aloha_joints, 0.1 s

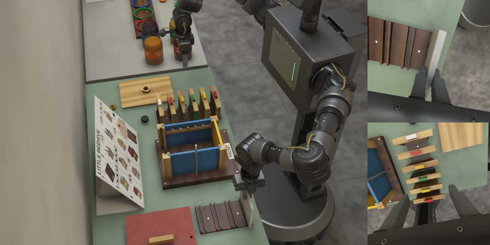R joints 131 39 -121 122 -71 24 -1, 449 -282 1089, 0 0 -100, -18 -98 0, 70. L joints 101 49 -122 121 -66 -6 59, 426 334 887, 0 0 -100, -99 17 0, 9. Torso joints 750. Base. Camera 958 1213 2382, -21 -65 -73, -94 35 -3
[1.759, 0.849, -2.129, 2.112, -1.148, -0.100, 1.034, 0.08, 2.280, 0.685, -2.108, 2.134, -1.238, 0.416, -0.020, 0.63, 0.750, 0.000, 0.000, 0.000]

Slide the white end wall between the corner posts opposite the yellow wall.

[1.783, 0.857, -2.123, 2.125, -1.165, -0.081, 1.041, 0.00, 2.280, 0.686, -2.108, 2.136, -1.238, 0.416, -0.019, 0.63, 0.751, 0.000, 0.000, 0.000]
